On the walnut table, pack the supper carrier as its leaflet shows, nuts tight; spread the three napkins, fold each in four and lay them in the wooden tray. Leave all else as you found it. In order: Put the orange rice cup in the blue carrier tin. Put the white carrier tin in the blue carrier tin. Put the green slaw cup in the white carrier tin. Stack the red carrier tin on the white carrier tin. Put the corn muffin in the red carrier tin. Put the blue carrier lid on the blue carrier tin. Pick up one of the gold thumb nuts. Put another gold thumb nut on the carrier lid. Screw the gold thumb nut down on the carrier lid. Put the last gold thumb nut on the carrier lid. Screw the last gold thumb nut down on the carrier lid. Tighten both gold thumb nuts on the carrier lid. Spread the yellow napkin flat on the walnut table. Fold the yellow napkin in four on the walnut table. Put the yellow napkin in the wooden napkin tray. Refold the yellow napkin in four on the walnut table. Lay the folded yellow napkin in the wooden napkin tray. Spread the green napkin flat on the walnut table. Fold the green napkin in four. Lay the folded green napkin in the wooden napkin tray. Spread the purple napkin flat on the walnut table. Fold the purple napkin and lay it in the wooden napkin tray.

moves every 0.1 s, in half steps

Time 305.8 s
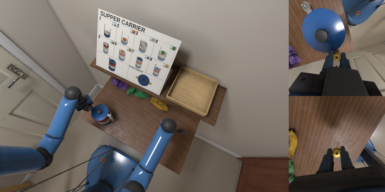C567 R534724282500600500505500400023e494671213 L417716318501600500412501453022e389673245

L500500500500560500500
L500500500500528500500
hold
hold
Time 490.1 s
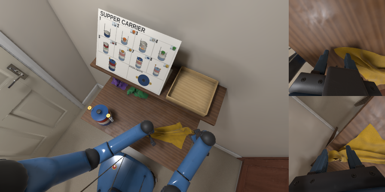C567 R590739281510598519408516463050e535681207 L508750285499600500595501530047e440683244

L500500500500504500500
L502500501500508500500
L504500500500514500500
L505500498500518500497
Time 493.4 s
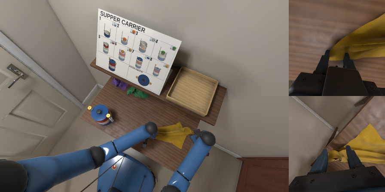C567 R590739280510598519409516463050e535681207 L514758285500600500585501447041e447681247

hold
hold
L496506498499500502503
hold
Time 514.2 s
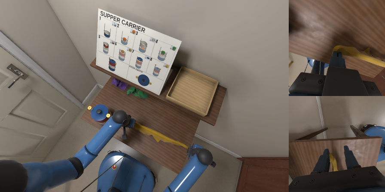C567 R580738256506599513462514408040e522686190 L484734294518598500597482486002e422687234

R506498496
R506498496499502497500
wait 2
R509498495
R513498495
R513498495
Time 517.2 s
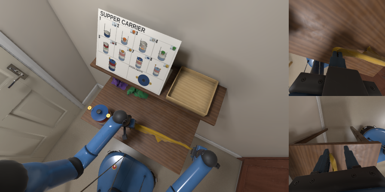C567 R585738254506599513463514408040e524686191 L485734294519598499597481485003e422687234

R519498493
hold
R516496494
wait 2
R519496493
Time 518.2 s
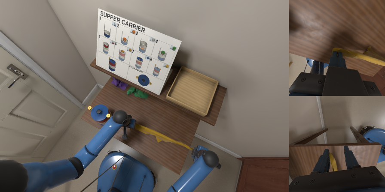C567 R586738254505599513463514408040e525685192 L485734294520598499597480485004e422687234

R522496490
R521496492
L489500504502496505500
hold
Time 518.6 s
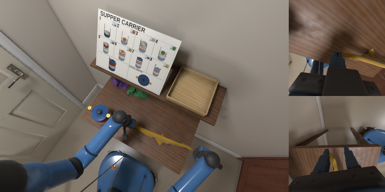C567 R588738253506599513463514408040e526685192 L484734294519598500597481487002e422687234

hold
hold
hold
hold
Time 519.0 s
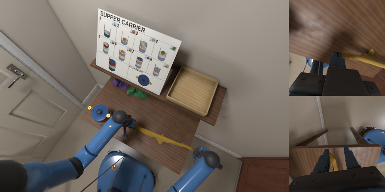C567 R588738253506599513463514408040e526685192 L485734294519598500597481487002e422687234

R509498495499506497500
R508498497499510497500
R508498497501518498500
R508498497500524500500
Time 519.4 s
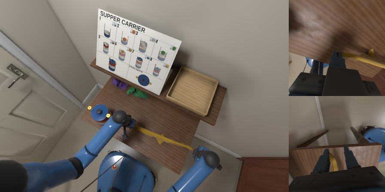C567 R588738253506599513457514411040e525685192 L485734294519598500597481487002e422687234

R506498496502530501500
R506496496502534501500
R504498495502536501500
R506498496502536501500
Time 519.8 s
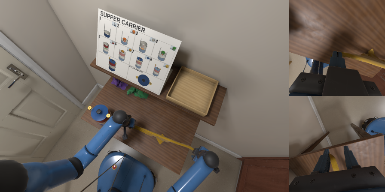C567 R587738253506599513439514422040e525686191 L485734294519598500597481487002e422687234

R506498496502534501500
R505496498502534501500
R507496499502536501500
R507496499502536501500
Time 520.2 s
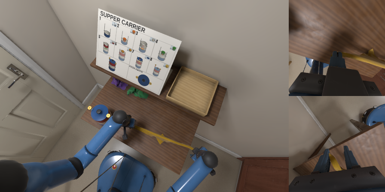C567 R586738253506599513422513439039e524686191 L485734294519598500597481487002e422687234

R507498499502536501500
R508498497502534501500
R508496497501534503500
R509496500501536503500
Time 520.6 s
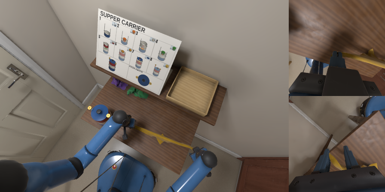C567 R585738254506599513410511458038e524686191 L485734294519598500597481487002e422687234

R508496502502536501500
R509496500502536501500
R509496500500536500500
R509496500500536500500
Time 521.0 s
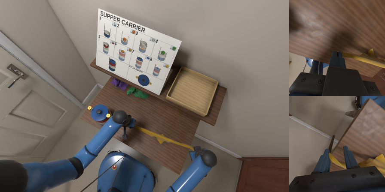C567 R584738254506599512402508481038e524686191 L485734294519598500597481487002e422687234

R511496501502536501500
R511498501502534501500
R511498501503532499500
R511496501501528498500
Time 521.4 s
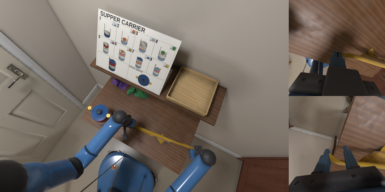C567 R584738255506599513400506503038e524686191 L485734294519598500597481487002e422687234

R512496499501522498500
R512496497501514498500
R512496497
R512496497499506497500
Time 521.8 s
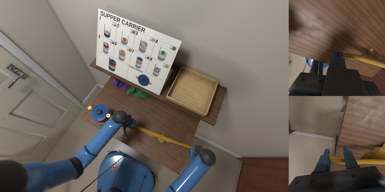C567 R584738256506599513401504512037e524686191 L485734294519598500597481487003e422687234

hold
hold
hold
R513496495502504496500 L487502505
R511494494504502497500 L488504507501494507500
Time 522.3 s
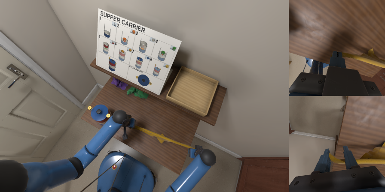C567 R583738256505599514401504512037e524686191 L485734294519598500597481487003e422687234

R508492493507496499500 L489506510499490506500
R506492492511494501500 L490508513498486508500
R504490491514492502500 L491508515497484507500
R502488490516490503500 L492508516497482507500
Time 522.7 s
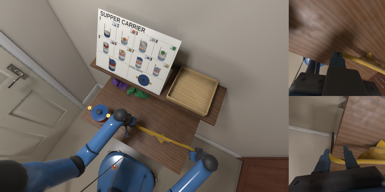C567 R582737255501598521400500505038e522686189 L485735296519598498598481496002e423686236

R502488490516488503500 L492510516496480509500
R502488490516488503500 L494512517494480508500
R500488491517488506500 L494510517495480506500
R498488490517488506500 L494510517497480507500
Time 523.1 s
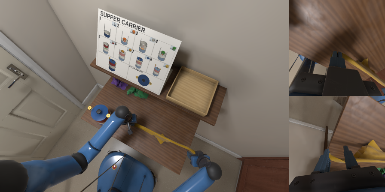C567 R580735253492593535401494491038e520686186 L486737299518598495598482512002e425686239

R500488491516488503500 L494510517497482507500
R501488489516488503500 L494510517497482505500
R499488488517488506500 L494510517496480505500
R499486488517488506500 L496508518495480506500
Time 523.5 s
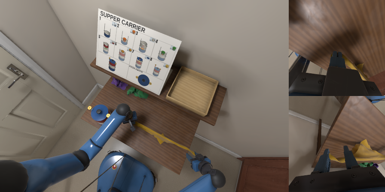C567 R578733252484588544402492480039e519686185 L487739302518598494596484524002e427685242

R501486489518488504500 L496510518497480507500
R501488489518488504500 L496510518497482505500
R501488489515488505500 L496510518496482505500
R499486488515486505500 L496510518495480506500
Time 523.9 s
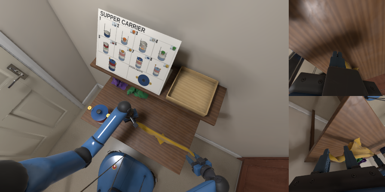C567 R576731250473580553406490466039e520686184 L488741305518598491591487539002e430685246

R498486490517486506500 L499510517497480505500
R496488489519486507500 L499508517497482505500
R496488489517486506500 L499508517496482505500
R495488491517488506500 L499508517496482505500
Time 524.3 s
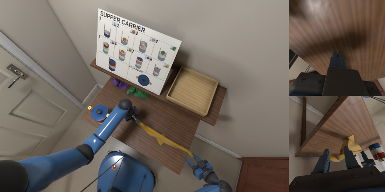C567 R574729248462571559412490454040e522686184 L489743308518598489585490552002e432684249

R495486491517488506500 L499510517496482505500
R493488490517486506500 L499510517496482503500
R493488490517486506500 L501510516496482503500
R493488492517486506500 L501508516496482505500
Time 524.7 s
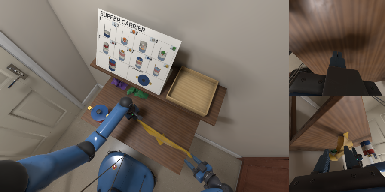C567 R571728247453563562417492445040e524686185 L490745310519597487579493562002e433683252

R493488492519486507500 L500508518496482505500
R493488492517486506500 L500508518496482503500
R494490493515488505500 L500508515496484503500
R496490494514488504500 L499508513496486503500
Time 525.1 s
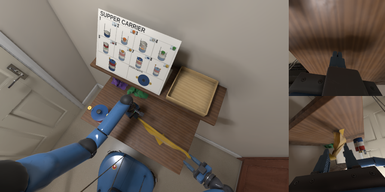C567 R569726246443552563424496435040e526686185 L491746313520597485570497571002e435682256

R498490495509492504500 L499506511499490502500
R500494496505496503500 L498502510501492503500
hold
hold
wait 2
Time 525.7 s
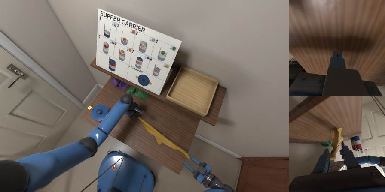C567 R568726246439548563427497431040e528686186 L491747314520597484566498575002e436681257

R507494494
R510494493
R510494493
R510494493
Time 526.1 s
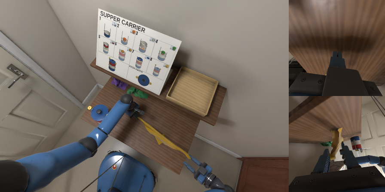C567 R568725245439548563427497431040e528685186 L491747314520597484566498575002e436681257

R510494493
R510496493
R510496493 L496502505
hold
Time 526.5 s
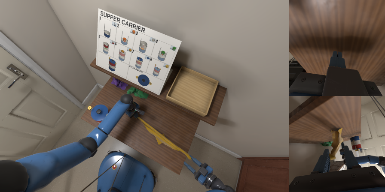C567 R569725245439548563427497431040e529685186 L491747314521597484566498575002e436681257

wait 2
R507494494
R510494493
R511494492
R512494493
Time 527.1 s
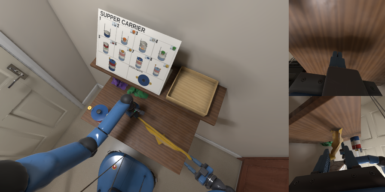C567 R569725244439548563428497431040e529685186 L491747314521597484566498575002e436681257

R512494493
hold
R510494493
hold
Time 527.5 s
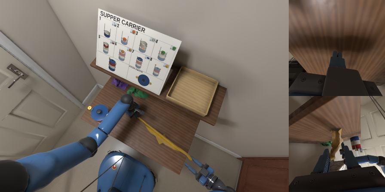C567 R570725243439548562428497431040e530685186 L491747314521596484566498575002e436681257

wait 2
R510494493
R512494493
R514494493
R512494493
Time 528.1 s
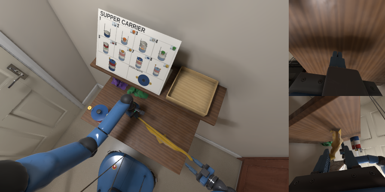C567 R571725243438548562428497431040e530685186 L491747314521596484566498575002e436681257

R512494493
R514494493
hold
R510494493503504499500
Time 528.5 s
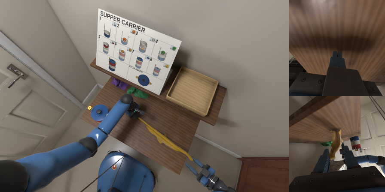C567 R571725243438548562428497431040e531685186 L492747314521596484566498575002e436681257

R510494493
hold
hold
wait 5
R511494494
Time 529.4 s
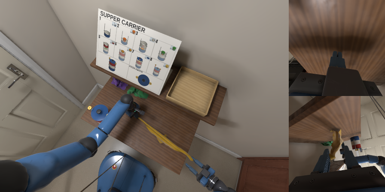C567 R571725243439548563427498431040e531685186 L492747314521596484566498575002e436681257

R514494493
R514494493
R514494493
hold
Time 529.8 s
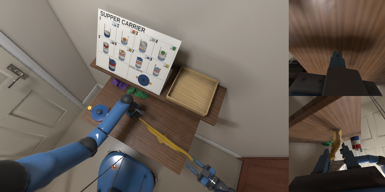C567 R572725243439548563427497431040e531685186 L492747314521596484566498575002e436681257

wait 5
L489502508
L486504511
L483504512
L485504513
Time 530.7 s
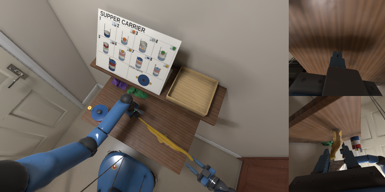C567 R572725243439548563428497431040e531685186 L491747314521596484566498575002e435681257

L486504511
R512494493 L486504511
hold
hold
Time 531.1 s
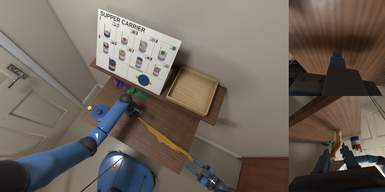C567 R572725243438548563428497431040e531685186 L490747315522596483566498575002e435681258

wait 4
L486504511
L483504512
L483504512
L483504512
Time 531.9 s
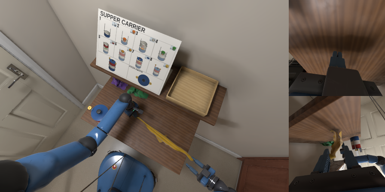C567 R572725243438548563428497431040e531685186 L490747315522596483566498575002e435681258

L482504514
L482504514
hold
hold
